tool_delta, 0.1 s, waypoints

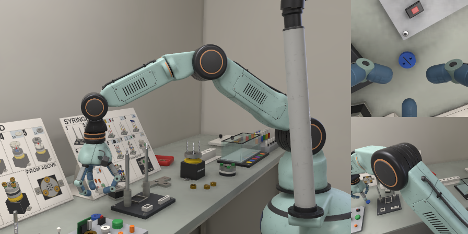R -225 358 992, 0 100 0, -100 0 1, 42, tips 0 -29 133, 25 14 133, -25 14 133. Base. Camera 1340, 0 13 99, 100 -1 0

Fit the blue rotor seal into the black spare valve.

R497500511500501510499t500500500i500500500m500500500 B500500500
